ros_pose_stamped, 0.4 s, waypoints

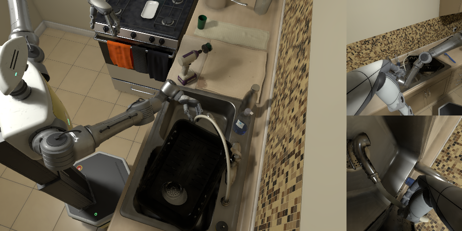R 713 -162 213, -24 -94 -23, 96 -20 -19, 12, tips 16 33 135, 19 61 135, 7 60 136, -11 58 132. L 430 253 638, -24 -25 -94, -65 76 -3, 104, tips 9 10 133, 25 -112 135, 6 -113 135, -11 -113 131. Camera 293 -690 1449, 23 43 -87, 88 -47 0
right_pose: {position: {x: 0.7125, y: -0.1620, z: 0.2125}, orientation: {x: 0.568, y: 0.540, z: -0.525, w: 0.332}}
right_gripper: {position: 0.0116}
right_thumb: {thumb_x: 0.0155, thumb_y: 0.0325, thumb_z: 0.1346}
right_index: {index_x: 0.0192, index_y: 0.0608, index_z: 0.1352}
right_middle: {middle_x: 0.0065, middle_y: 0.0600, middle_z: 0.1355}
right_ring: {ring_x: -0.0111, ring_y: 0.0579, ring_z: 0.1317}
left_pose: {position: {x: 0.4305, y: 0.2531, z: 0.6382}, orientation: {x: 0.338, y: -0.924, z: 0.076, w: 0.160}}
left_gripper: {position: 0.1037}
left_thumb: {thumb_x: 0.0088, thumb_y: 0.0099, thumb_z: 0.1331}
left_index: {index_x: 0.0249, index_y: -0.1124, index_z: 0.1349}
left_middle: {middle_x: 0.0065, middle_y: -0.1126, middle_z: 0.1353}
left_ring: {ring_x: -0.0114, ring_y: -0.1132, ring_z: 0.1313}

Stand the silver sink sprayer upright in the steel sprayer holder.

right_pose: {position: {x: 0.7131, y: -0.1617, z: 0.2279}, orientation: {x: 0.568, y: 0.540, z: -0.525, w: 0.332}}
right_gripper: {position: 0.0000}
right_thumb: {thumb_x: 0.0205, thumb_y: 0.0725, thumb_z: 0.1166}
right_index: {index_x: 0.0215, index_y: 0.0386, index_z: 0.1252}
right_middle: {middle_x: 0.0053, middle_y: 0.0479, middle_z: 0.1303}
right_ring: {ring_x: -0.0110, ring_y: 0.0516, ring_z: 0.1289}
left_pose: {position: {x: 0.4305, y: 0.2533, z: 0.6381}, orientation: {x: 0.338, y: -0.924, z: 0.076, w: 0.160}}
left_middle: {middle_x: 0.0065, middle_y: -0.1125, middle_z: 0.1353}
